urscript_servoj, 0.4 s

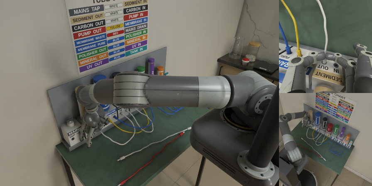R joints -64 80 -55 79 -103 -58 94, 642 284 936, 14 -15 -98, -17 97 -17, 0, tips 0 -11 160, 30 95 176, 0 9 160, -30 94 176. Torso joints 970. Base. Camera -139 623 1715, 65 -53 -55, -63 -78 0
servoj([-1.1094, 1.3958, -0.9602, 1.3826, -1.8029, -1.0179, 1.6367])
rq_move(255)
set_thumb([0.000, -0.011, 0.160])
set_index([0.030, 0.095, 0.176])
set_middle([0.000, 0.009, 0.160])
set_ring([-0.030, 0.094, 0.176])
set_torso([0.970])
set_base([0.000, 0.000, 0.0000])

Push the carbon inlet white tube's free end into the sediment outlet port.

servoj([-1.1129, 1.3953, -0.9604, 1.3895, -1.7998, -1.0056, 1.6309])
set_thumb([0.000, 0.006, 0.147])
set_index([0.030, 0.096, 0.175])
set_middle([0.000, -0.016, 0.143])
set_ring([-0.030, 0.096, 0.175])
set_base([0.000, 0.000, -0.0004])
